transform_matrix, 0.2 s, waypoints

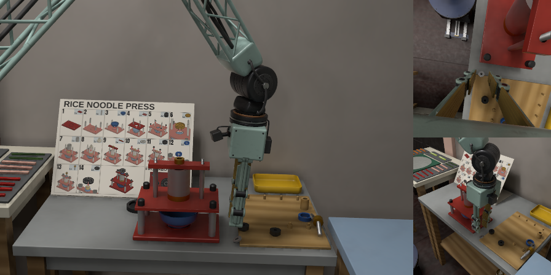R 766 86 840, -6 3 -100, 41 91 0, 40. Camera 194 -965 1406, 40 87 -30, 91 -41 3
matrix: -0.912 0.406 -0.065 0.766 0.405 0.914 0.026 0.086 0.070 -0.002 -0.998 0.840; gripper: 0.040

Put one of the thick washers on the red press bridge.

matrix: -0.908 0.414 -0.065 0.765 0.413 0.910 0.027 0.085 0.070 -0.002 -0.998 0.833
